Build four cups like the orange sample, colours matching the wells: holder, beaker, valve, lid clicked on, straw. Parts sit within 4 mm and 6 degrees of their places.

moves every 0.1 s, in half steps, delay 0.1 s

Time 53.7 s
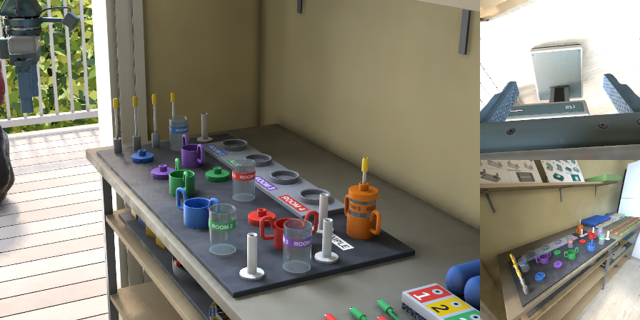C519 R401586592500600500516500401110e319493589

hold
B504500502
B513500508
B526500516
B540501524
B551501531
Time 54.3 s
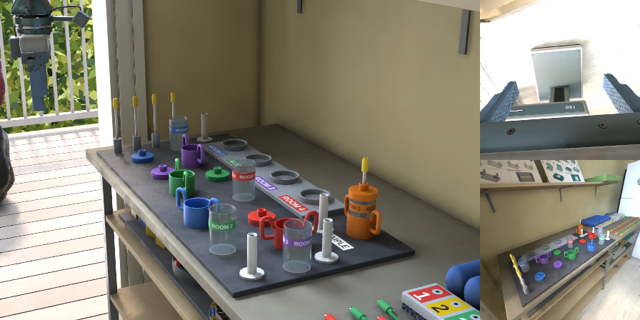C519 R407586595500600500519500402110e324493590

B559502535
B564502538
R501500502 B567503540
B567503538
B563502536
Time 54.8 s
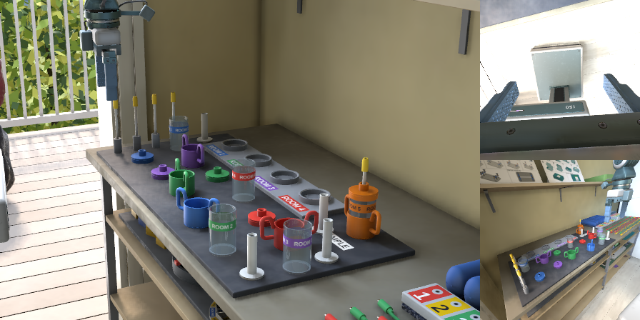C519 R436586617500600500532500405110e353493599

B556502530
B547501527
B536501521
B523501513
R497498497 B510500506
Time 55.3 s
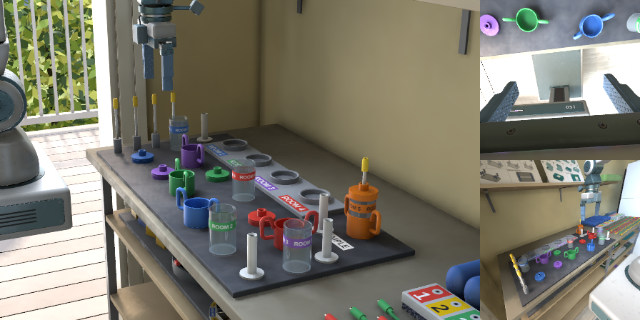C519 R458586636499600500541500409110e380493612

R497498497
hold
hold
hold
hold
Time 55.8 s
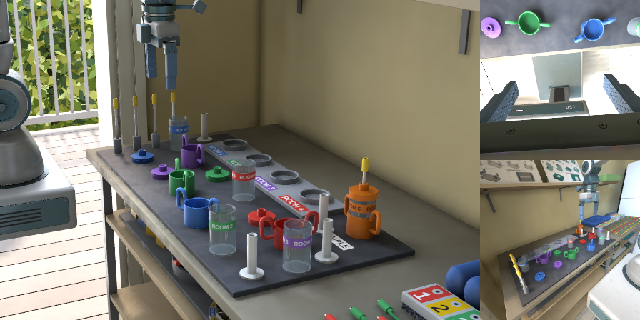C519 R458586636499600500541500409110e380493612

hold
R505512496500502500500
R509526491500504500486
R519550481500506500500
R527570474500510500485
R534586470500512500500
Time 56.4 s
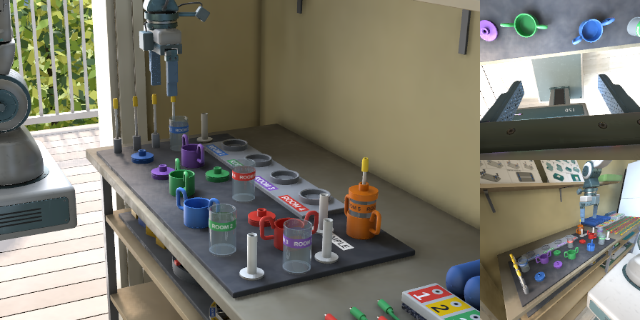C519 R460593633500600500538500408083e387493613

R537594466500512500500
R539596464499514498500
R537596465499514498500
R537596465499514498500
R535592467500512500500
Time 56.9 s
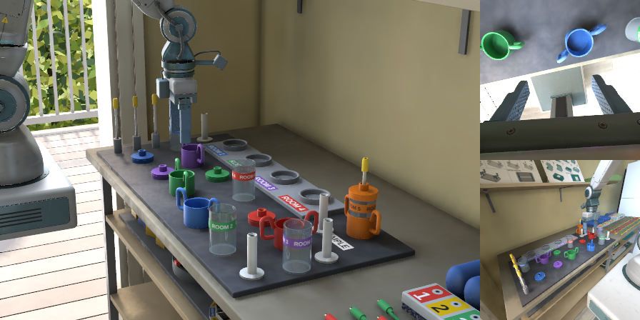C519 R469617624500600500527500404081e409498618

R532580470500512500500
R526564477499510498500
R518544484499506498500
R509528491
R504512494502502499500
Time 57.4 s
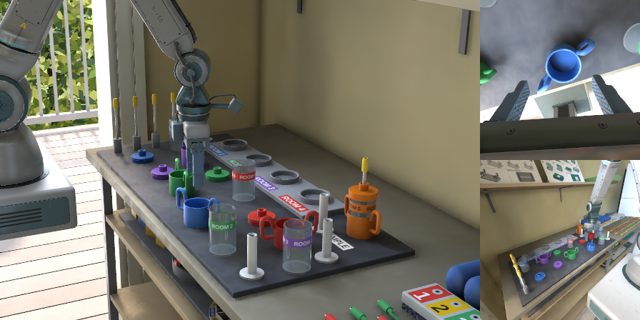C519 R476634618500600500519500402081e424504618

hold
hold
hold
R501510502498502501500
R502522499498508501500
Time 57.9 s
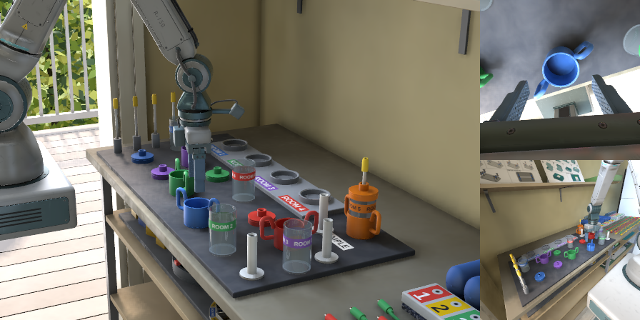C519 R476635618500600500518500402081e426505618

R504534499500512500500
R504544499500512500500
R502556499500508500500
R501562502
R500550500
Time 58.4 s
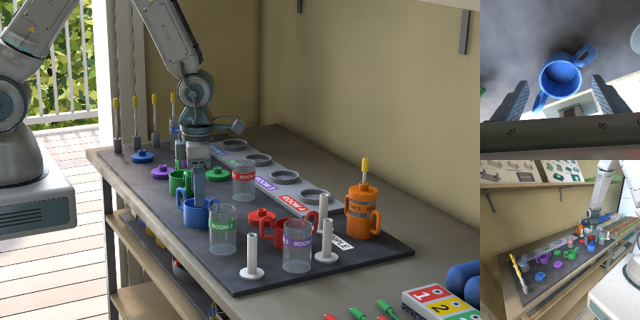C519 R477647617500600500510500401081e436512619

R500532500499500498475
R500514500
R500506500500500500500
hold
hold
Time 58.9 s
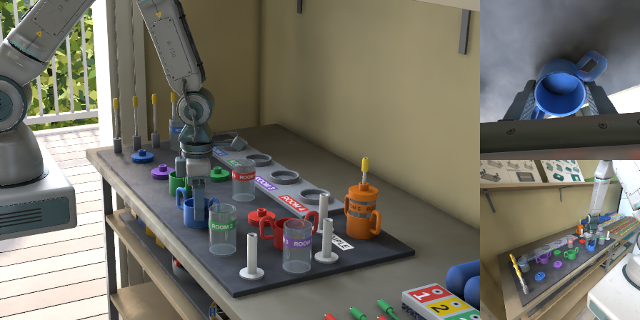C519 R477652617500600500510499401059e439514619

R500502500500500500496
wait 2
R500488500
R500472500
R500448506
R502432518500502500500
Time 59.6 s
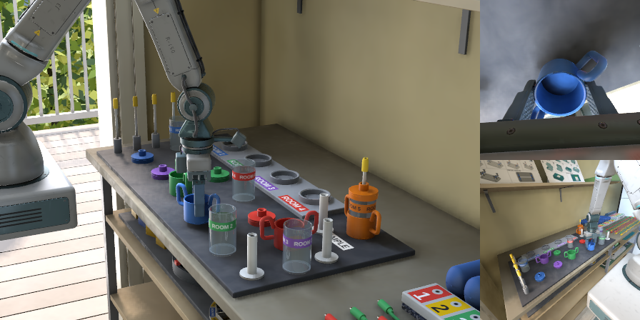C519 R477647618500600500510500401059e435511619

R506432551500506500500
R510444581500508500500
R515458602500510500500
R515466607500510500500
R515472609500510500500
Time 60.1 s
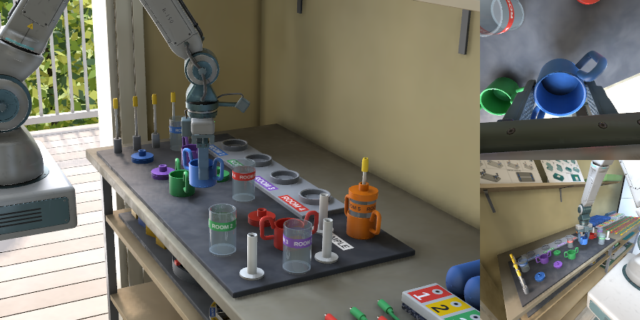C519 R480633638500600499503499400059e425506629

R514478611500512500500
R515484613502512499500
R515486613502512499500
R516488613502510499500
R516490613500510500500
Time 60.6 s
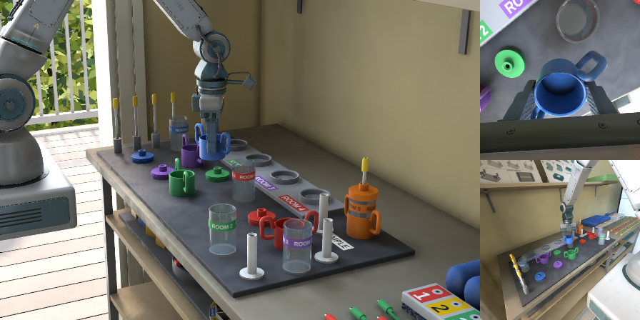C519 R484629667500600500493500400059e425510642

R516494613500512500500
R516494613502512499500
R516496613502512499500
R516500613500510500500
R515504613500510500500
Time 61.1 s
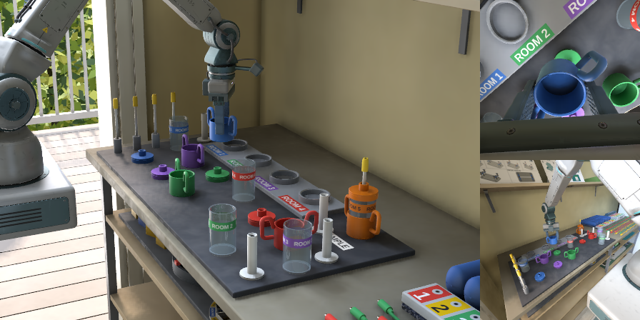C519 R488628693500600499483499401059e427517654

R515506613502512499500
R515508613502512499500
R516512613502510499500
R516520611502510499500
R516526604502510499500
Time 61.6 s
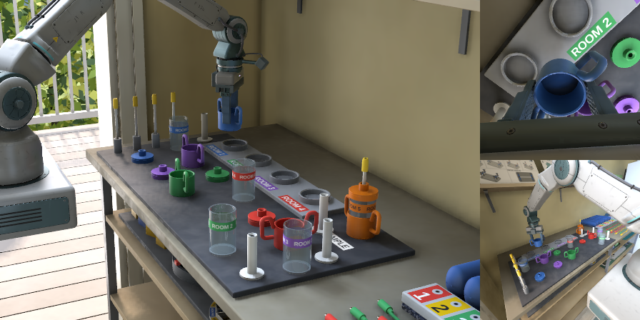C519 R493631725500600499473499404059e432536673

R512534587500510500500
R510538566500508500500
R506534538
R503526516
R501514504
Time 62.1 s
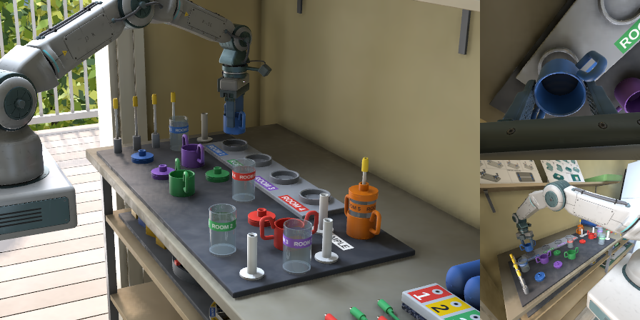C519 R495639739500600499468499405059e436553681

R500504500502500499500
hold
hold
hold
hold
R500510500
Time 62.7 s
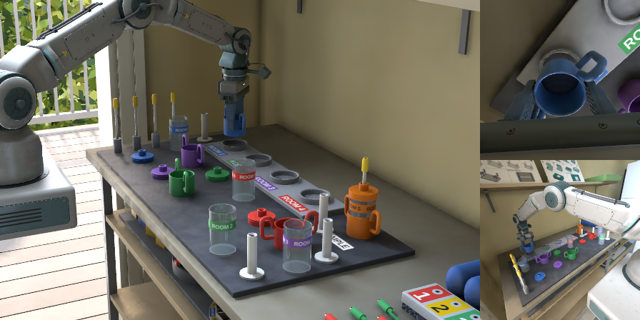C519 R495640739500600500468500405059e436553681

R500520500
R500528500
R499528498
R499528498
R500524500
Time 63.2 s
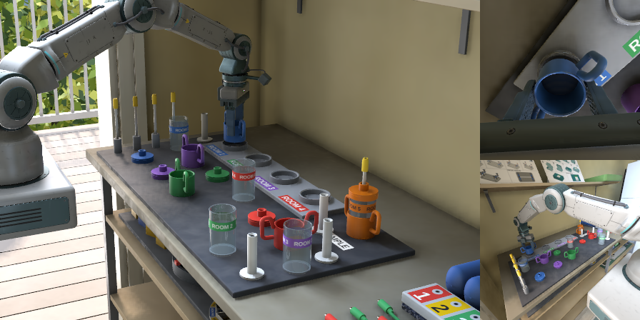C519 R495646739500600500468500405059e436556682

R500520500
R500516500
R500510500
hold
hold
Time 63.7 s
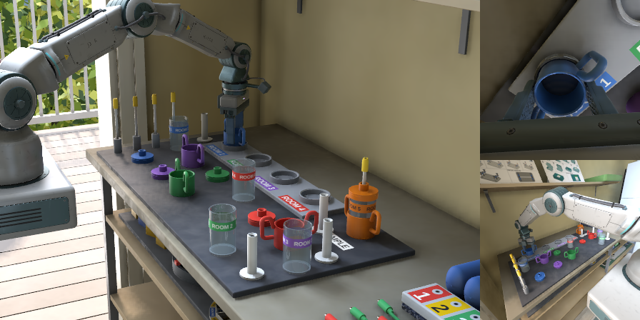C519 R495650739500600500468500405059e437558682

R500502500500500500514
hold
hold
hold
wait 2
R500490500
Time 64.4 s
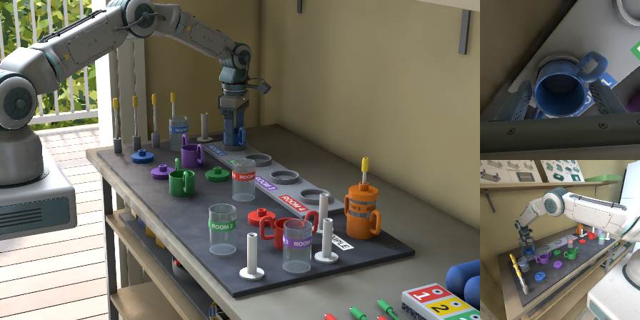C519 R495650739500600500468500405073e437558682

R500478500
R500460500
R499442498
R496432495
R487432485
